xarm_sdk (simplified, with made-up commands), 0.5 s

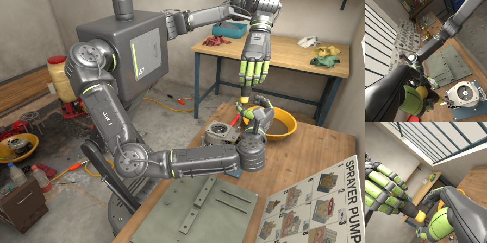R 476 1 1082, -73 68 -1, 68 73 -1, 48, tips 15 16 124, 24 78 125, 6 78 126, -10 40 66, -21 39 60. L 455 15 1149, 0 0 -100, -16 99 0, 21, tips 15 -29 124, 22 -63 125, 4 -66 125, -13 -58 121, -28 -62 109. Base. Camera 604 -639 1476, -40 70 -60, 87 48 -2
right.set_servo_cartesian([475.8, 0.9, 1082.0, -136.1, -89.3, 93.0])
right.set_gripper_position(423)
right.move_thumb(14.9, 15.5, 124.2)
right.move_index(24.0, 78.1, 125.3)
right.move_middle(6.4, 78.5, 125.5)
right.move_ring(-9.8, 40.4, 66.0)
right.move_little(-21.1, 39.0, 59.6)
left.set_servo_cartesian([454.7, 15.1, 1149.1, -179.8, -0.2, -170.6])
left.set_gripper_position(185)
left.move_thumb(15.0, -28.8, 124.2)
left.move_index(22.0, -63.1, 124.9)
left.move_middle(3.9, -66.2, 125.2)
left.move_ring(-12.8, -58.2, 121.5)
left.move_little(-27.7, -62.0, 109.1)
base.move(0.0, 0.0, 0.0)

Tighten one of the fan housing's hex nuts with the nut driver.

right.set_servo_cartesian([462.8, 13.0, 1078.7, -108.4, -88.9, 65.3])
right.set_gripper_position(428)
right.move_thumb(15.6, 15.8, 124.2)
right.move_index(24.3, 77.9, 125.4)
right.move_middle(6.3, 78.9, 125.5)
right.move_ring(-9.9, 40.4, 65.9)
right.move_little(-20.9, 38.9, 59.6)
left.set_servo_cartesian([455.0, 15.3, 1149.4, -179.9, -0.1, -170.6])
left.set_gripper_position(49)
left.move_thumb(16.6, -55.8, 114.2)
left.move_index(21.3, -50.8, 120.7)
left.move_middle(4.5, -53.5, 120.2)
left.move_ring(-11.8, -56.5, 120.4)
left.move_little(-27.6, -62.8, 109.2)
base.move(0.1, 0.0, 0.0)
